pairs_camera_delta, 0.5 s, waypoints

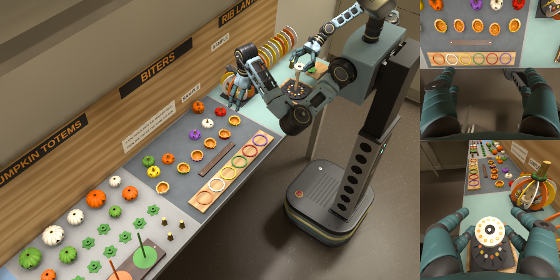R 443 -373 2081, -63 78 0, -68 -54 50, 69, tips 19 -43 131, 19 43 132, -19 31 132, -19 -32 132. L 138 -173 1714, 2 66 75, 64 -58 49, 112, tips 19 66 131, 19 -66 131, -19 -66 131, -19 66 131. Base. Camera 1514, -2 -66 -75

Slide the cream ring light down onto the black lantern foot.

R: position x=+0 y=+9 z=+11 rotation rx=+0.0 ry=+0.0 rz=+0.0 grip=+1 thumb thumb_x=+0 thumb_y=-1 thumb_z=+0 index index_x=+0 index_y=+0 index_z=+0 middle middle_x=+0 middle_y=-16 middle_z=-3 ring ring_x=+0 ring_y=+17 ring_z=-3 | L: position x=+0 y=+0 z=+0 | base forward=+0 left=+0 turn_left=+0.0
